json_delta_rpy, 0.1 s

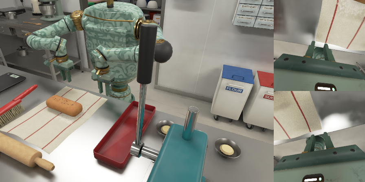R 355 -139 52, -3 0 -100, -1 -100 0, 30. L 361 127 48, 0 0 -100, 0 -100 0, 30. Base. Camera 1023 627 592, -76 -35 -55, -44 90 2

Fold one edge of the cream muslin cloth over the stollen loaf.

{"right": {"position": {"x": 3.0, "y": 2.5, "z": -9.5}, "rotation": {"roll": 0.0, "pitch": 0.0, "yaw": 0.2}}, "left": {"position": {"x": -0.9, "y": -1.8, "z": -9.2}, "rotation": {"roll": 0.1, "pitch": 0.3, "yaw": 0.0}}}
